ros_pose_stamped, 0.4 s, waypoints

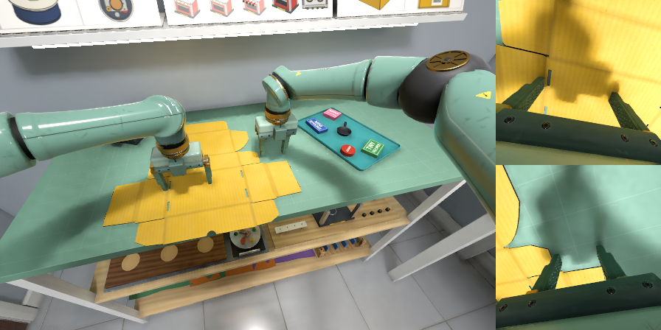R 625 -187 18, 0 0 -100, 0 -100 0, 59. L 551 80 15, 1 0 -100, 0 -100 0, 110. Base. Head -11 46. Camera 183 -16 436, 68 -14 -72, -20 -98 0
right_pose: {position: {x: 0.6246, y: -0.1865, z: 0.0180}, orientation: {x: 1.000, y: 0.000, z: -0.002, w: 0.002}}
right_gripper: {position: 0.0595}
left_pose: {position: {x: 0.5514, y: 0.0798, z: 0.0149}, orientation: {x: -1.000, y: -0.001, z: -0.003, w: 0.000}}
left_gripper: {position: 0.1099}
base: {forward: 0.0000, left: 0.0000, turn_left: 0.000}
head: {pan: -0.199, tilt: 0.800}

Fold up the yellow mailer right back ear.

right_pose: {position: {x: 0.6254, y: -0.1868, z: 0.0110}, orientation: {x: 1.000, y: -0.001, z: -0.001, w: 0.002}}
left_pose: {position: {x: 0.5497, y: 0.0800, z: 0.0104}, orientation: {x: -1.000, y: -0.001, z: -0.001, w: 0.000}}
left_gripper: {position: 0.1100}
base: {forward: 0.0001, left: 0.0000, turn_left: 0.000}
